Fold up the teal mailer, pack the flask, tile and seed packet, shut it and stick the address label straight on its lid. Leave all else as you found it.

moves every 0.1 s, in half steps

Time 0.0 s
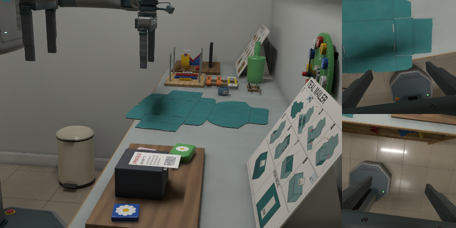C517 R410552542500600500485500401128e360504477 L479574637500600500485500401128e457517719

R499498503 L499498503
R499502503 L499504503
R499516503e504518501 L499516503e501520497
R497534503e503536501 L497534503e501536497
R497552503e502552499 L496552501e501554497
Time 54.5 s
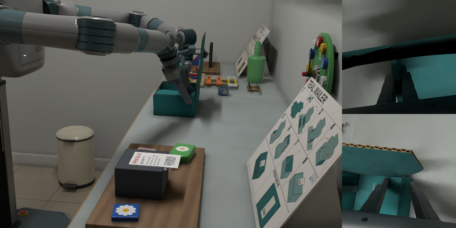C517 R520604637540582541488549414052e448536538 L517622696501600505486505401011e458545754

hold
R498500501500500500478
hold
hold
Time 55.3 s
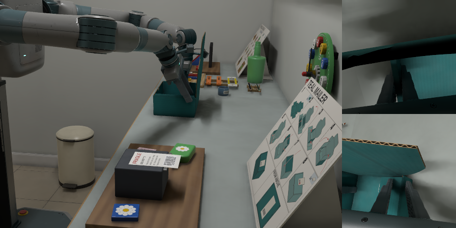C517 R521605637544582535488544411031e449534540 L517622696501600505486505401011e458545754

R499536511440516458500
R501542510435514454500
R501544508432510450500
R501538502441506454500
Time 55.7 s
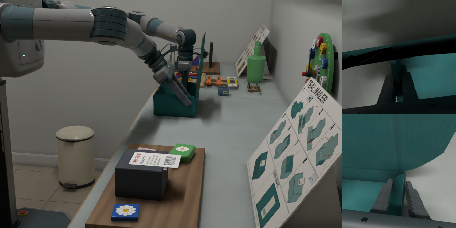C517 R521611638567574500487511402031e455531561 L517622697501600505486505401012e458545754

R498530492455502458500
R496522487473498469500
R496516487
hold
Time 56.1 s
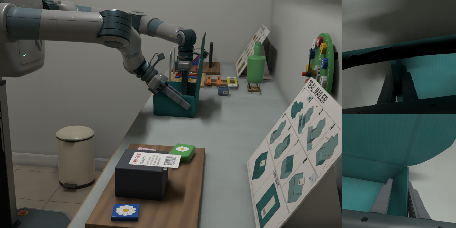C517 R520614637580558486487494401031e456535572 L517622696501600505486505401011e458545754

R498504492497502499500
hold
hold
R496508489500502500490
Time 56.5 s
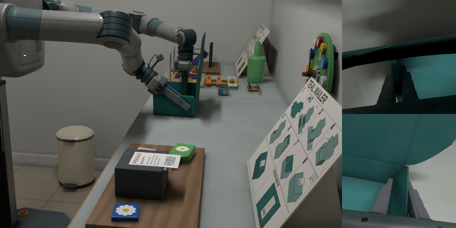C517 R520614637581557486487494401031e456535572 L517622696501600505486505401011e458545754

R497512484500502500490
R498520486501500496490
R501526489497502490490
R502530493495500483491
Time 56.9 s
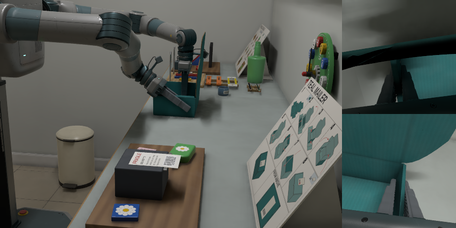C517 R520616635583555487487496401016e456536571 L517622696501600505486505401011e458545754

R503532495493502479500
R501534496494500481500
R499534496495500483500
R499534498495500485495
